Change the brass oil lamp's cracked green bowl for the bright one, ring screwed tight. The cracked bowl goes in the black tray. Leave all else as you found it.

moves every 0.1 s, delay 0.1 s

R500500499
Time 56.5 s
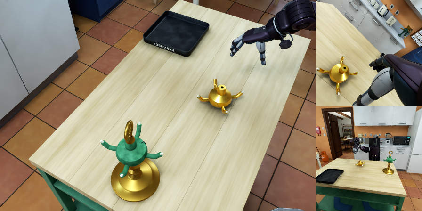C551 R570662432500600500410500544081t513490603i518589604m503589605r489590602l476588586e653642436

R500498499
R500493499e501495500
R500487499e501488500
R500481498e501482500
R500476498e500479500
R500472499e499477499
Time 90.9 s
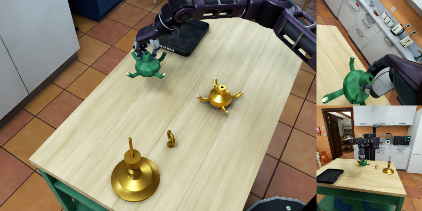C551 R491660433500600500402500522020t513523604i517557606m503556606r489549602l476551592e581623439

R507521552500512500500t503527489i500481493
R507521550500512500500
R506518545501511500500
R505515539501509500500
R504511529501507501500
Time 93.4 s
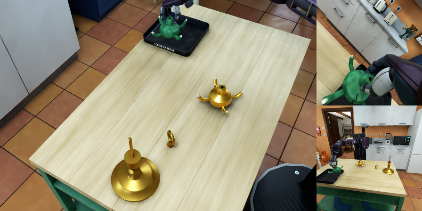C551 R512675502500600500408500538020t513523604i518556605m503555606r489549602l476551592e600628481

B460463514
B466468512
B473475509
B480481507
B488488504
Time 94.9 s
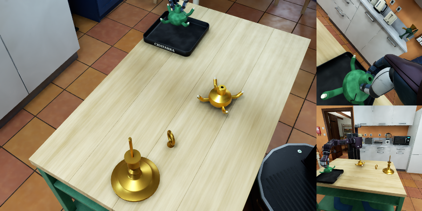C551 R519675521500600500406500533020t514523604i516556605m503555606r489549602l476551592e608628505

R501526493
R501526496
R501523498501500500500
R501516499
R502508499t500528489i501481493
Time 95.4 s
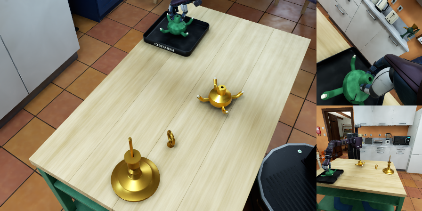C551 R519687519499600502406499533020t514523604i516556605m503555606r489549602l476551592e608631504

R502502499t500521493i501485495m501492497
R502498499t500507498i500495499m501497499
Rt501499500i499501500m500501500r500501500l500501500
Rt501497500i499503500m500503500r500504500l500504500
Rt501496500i499505500m500505500r500506500l500506500
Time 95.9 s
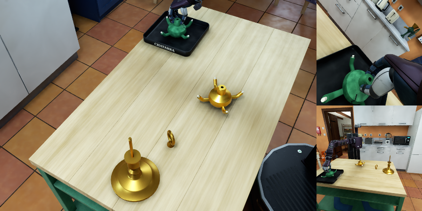C551 R519689519499600503406498533023t513521604i516557605m503555606r489549602l476552592e607631504

Rt500486500i500516500m500516499r500519500l500518500
R501499499t499488500i501511500m500513499l500514500
Rt499493500i502506500m500508500l501510499
Rm501501500l501505499
R501497499
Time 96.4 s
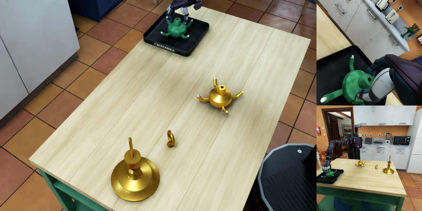C551 R519689519499600503406498533049t513509604i517570606m503570605r489569602l476569592e607631504

R502486497r500501500
R503475493500499500500
R508470480500495500500
R514473465500491500500
R518483453500488500500
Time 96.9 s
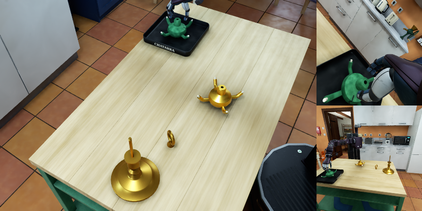C551 R520682516499600503405498531049t513509605i518570606m504570605r489570602l477572591e610630506

R519493447499486499500
R520499445499485499500
R521500443499485499500
R521500443499485499500
R520501443499485499500
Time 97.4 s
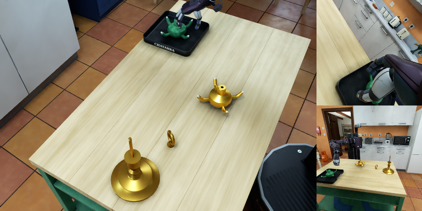C551 R529677491499600502400498508049t513509605i518570606m504570605r489570602l477572591e617631511

R520501443499485499500
R520501443499486499500
R521501443499485499500
R520501443499485499500
R520500443499485499500
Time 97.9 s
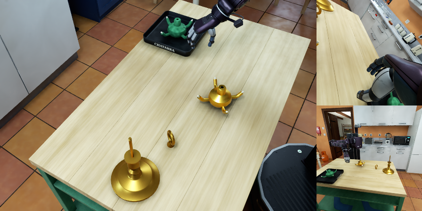C551 R539677464499600501401499484049t513509605i518570606m504570605r489570602l477572591e615631510

R520500444499485499500
R520500446499486499500
R519500448499487500500
R517500454500488500500
R514500460500489500500e483482483
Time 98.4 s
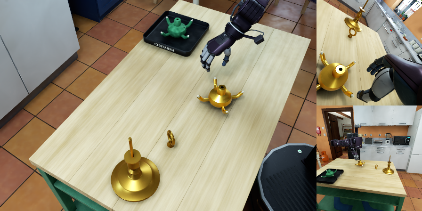C551 R549678437500600500408500460049t513509605i518570606m504570605r489570602l477572591e607629503

R510504471499492499500
R507507482499496500500
R505508491500498500500
R502503497500499500500
hold
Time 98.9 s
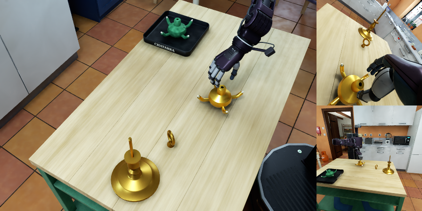C551 R554680424500600500414500450049t513509605i518570606m504570605r489570602l477572591e601625497

hold
hold
R501500499
R501501499
R501508499
R501515500
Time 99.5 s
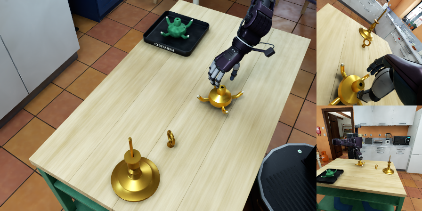C551 R554680424500600500414500449049t513509605i518570606m504570605r489570602l477572591e601625497

R501520500
R500519500
R500516500
R501513499
R501507499
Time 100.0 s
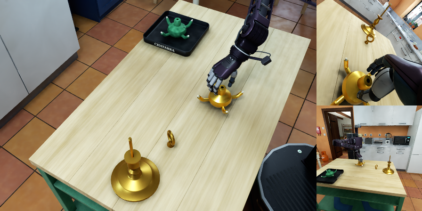C551 R553689425500600500414500449049t513509605i518570606m504570605r489570602l477572591e600628497

hold
hold
Rt500505500i500496500m500495500r500495500l500494500
hold
Rt500505500i500496500m500495500r500495500l500494500
Rt500504500i500495500m500495500r500495500l500494500
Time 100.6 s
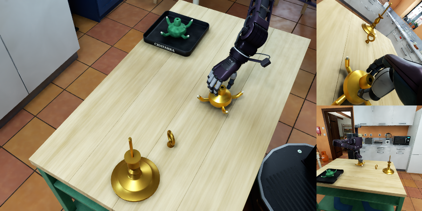C551 R553691425500600500414500449041t513513605i518567606m504566605r489566602l477566591e599628496

Rt500504500i500494500m500495500r500495500l500494500
Rt500504500i500493500m500495500r500495500l500495500
Rt500504500i500493500m500495500r500494500l500495500
Rt500504500i500493500m500495500r500495500l500495500
Rt500505500i500493500m500495500r500494500l500495500
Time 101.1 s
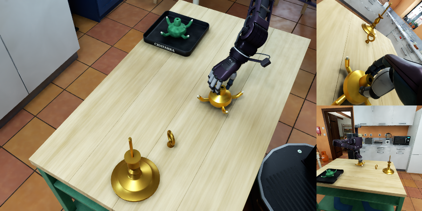C551 R553691425500600500414500449027t513518605i518557606m504558605r489558602l477558592e599628496

Rt499505500i500498500m500494500r500494500l500495500
Rt500505499i500495498m500498499r500493500l500495500
Rt501517495i500489496m500496498
Rt502527489i499483494m500493496
Rt503530487i499482493m500491496
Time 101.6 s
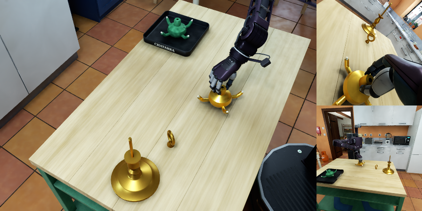C551 R553691424500600500414500449021t513522604i518554605m504556605r489549602l477551592e599628496

Rt503529488i499481493m500490496r500499500l500498500
Rm501489496
hold
hold
R500500499
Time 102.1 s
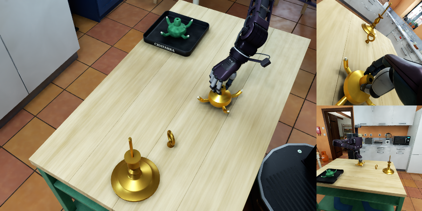C551 R553691425500600500414500449019t513523604i520553605m504556605r489548602l477549592e599628496

hold
hold
R500492499
R500484499
R499472498
R497463496
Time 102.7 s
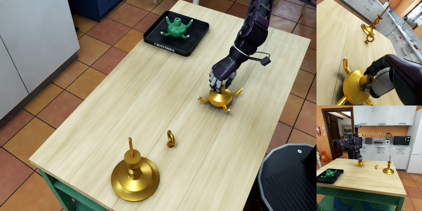C551 R553688425500600500414500450019t513523604i520553606m504556606r489548602l477549592e600628497

R489454490e495480492
R481450483
R476449479500499500500
R474449478t505528488m500488495
R473449478
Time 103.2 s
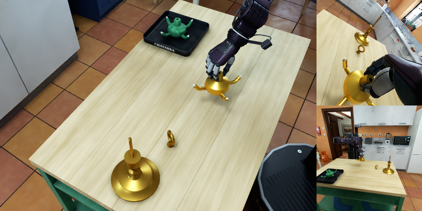C551 R546667419500600500414500449019t513523604i520553606m504556606r489548602l477549592e596619492

R474450478501499501500
R475451478e488476468
R476452479500499501500e490476467
R479457482
R482463484
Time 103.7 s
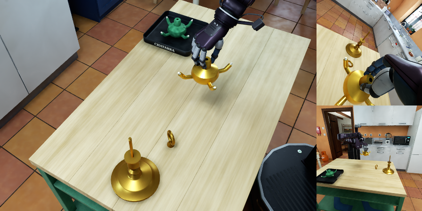C551 R531641408500600500415500448018t514524604i520553606m504556606r489548602l477549592e589606473

R486471488
R490478491
R495487494
R499494497500500500500
hold
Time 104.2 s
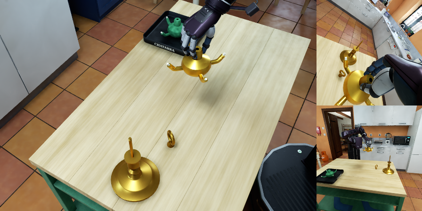C551 R525631403500600500415500448018t514524604i520553606m504556606r489548602l477549592e587603465

hold
hold
hold
R502498500i497481492
R503498500
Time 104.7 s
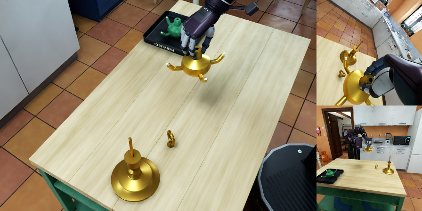C551 R525631403501600500415500448018t514524604i520553606m504556606r489548602l477549592e587603465

hold
hold
hold
B502502499
B507507498
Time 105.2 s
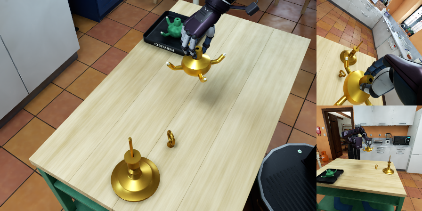C551 R526631403501600500415500448018t515524604i518553605m503556605r489548602l477549592e587603465

B515514495
B524521493
B531528490
B538534488
B543538486
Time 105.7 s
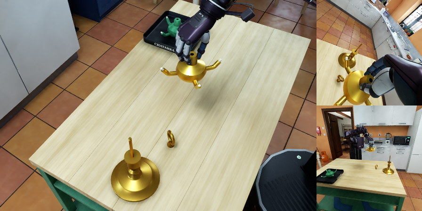C551 R520631395500600500414500449018t515524604i518553605m503556605r489548602l477549592e583602456

B547542485
Rt502527489i498481493 B550544484
B551545484
B552546484
B550545484
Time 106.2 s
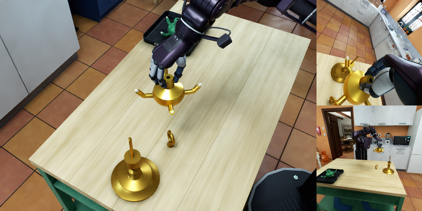C551 R504631375500600500411500454019t515524604i516554606m503555605r489548602l477549592e571603432

B548542485
B543538487
Rt501527489i501482493 B537533488
B531528490
B524521492
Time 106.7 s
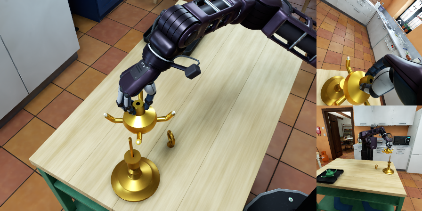C551 R488631355501600500409501459018t515524604i516553606m503555605r489548602l477549592e558603410

B515514495
Rt500527489m501488495 B507507498
hold
hold
hold
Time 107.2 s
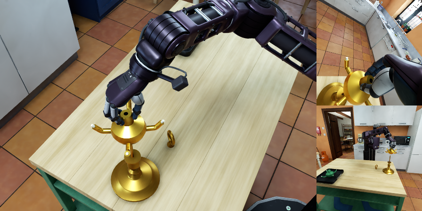C551 R483631350500600500408500460018t514523604i517553606m504556605r489548602l477549592e554603403

hold
hold
hold
hold
hold
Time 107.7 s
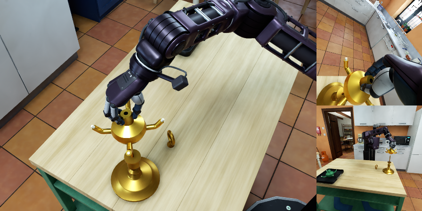C551 R483631350501600500408500460018t513523604i517553606m504556606r489548602l477549592e553603403

hold
hold
R502500499501500501500
R502502499
R502504500501500502500
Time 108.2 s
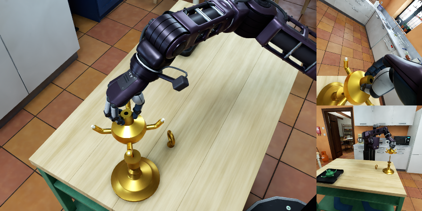C551 R483631350500600500408500460018t513523604i517553606m504556606r489548602l477549592e553603403

R502505500501500502500
R502505499502500502500
R502504499
R502504499501500501500
R502504499
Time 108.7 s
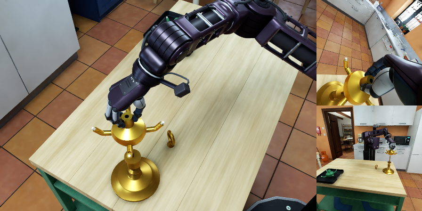C551 R483634350497600502408499460018t513523604i517553606m504556606r489548602l477549592e554604404

R502504500
R502505500
R502505499
R502504499
R502504499
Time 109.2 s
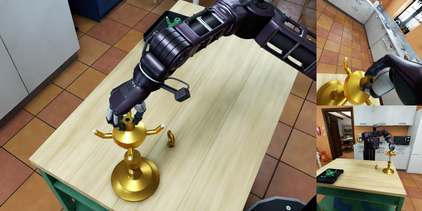C551 R483638350497600503408498460018t513523604i517553606m504556606r489548602l477549592e554605405

R502503499
hold
R501499499
hold
hold
